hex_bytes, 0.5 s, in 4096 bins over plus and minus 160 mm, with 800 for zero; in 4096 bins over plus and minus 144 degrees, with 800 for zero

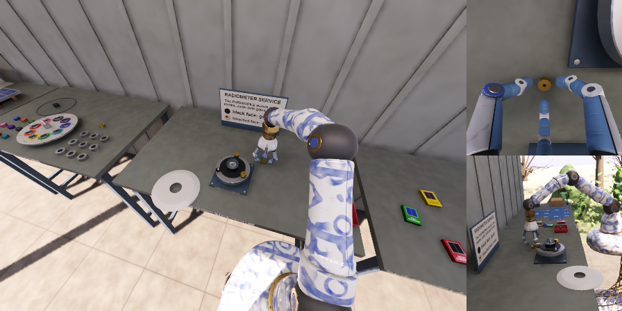R 160 635 550, 0 100 -1, -69 1 73, 44, tips 0 -30 147, 26 15 147, -26 15 146. Base. Head 17 48. Camera 673, 0 74 67, 100 0 0

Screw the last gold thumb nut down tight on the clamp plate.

8038078D9800800800D078008598007AD7CC80183E7D8800800800800800800
